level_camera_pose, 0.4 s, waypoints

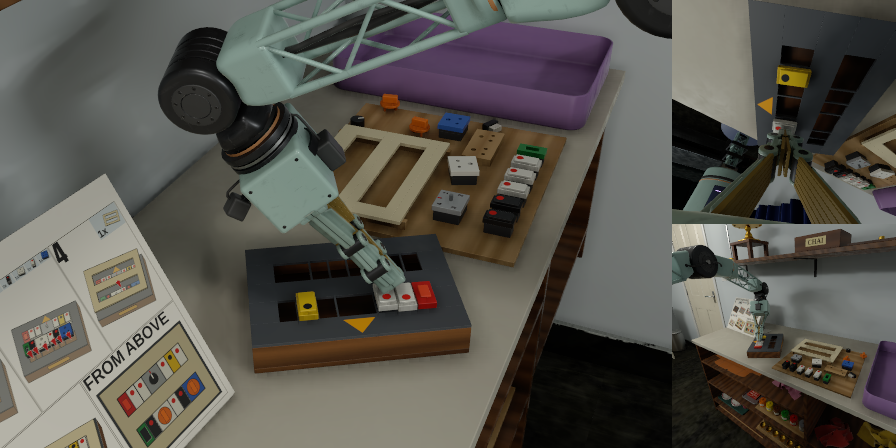R 52 668 879, 57 82 8, -13 0 99, 0. Base. Camera 758, -1 56 83, 100 1 0
R513667470557582508487500599000 B500500500

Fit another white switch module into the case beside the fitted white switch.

R513670470557582507487500599000
